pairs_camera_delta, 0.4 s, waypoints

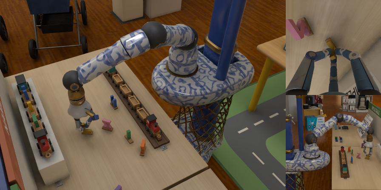R -247 129 1206, 0 71 70, -92 26 -27, 9, tips 0 -13 147, 10 6 146, -11 7 147. Base. Camera 1796, 0 -72 -70

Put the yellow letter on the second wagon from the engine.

position x=+13 y=-57 z=-43 rotation rx=-0.5 ry=-0.8 rz=-1.0 grip=-9 thumb thumb_x=+0 thumb_y=+5 thumb_z=-2 index index_x=-3 index_y=-2 index_z=-2 middle middle_x=+6 middle_y=-5 middle_z=-3 | base forward=+0 left=+0 turn_left=+0.0
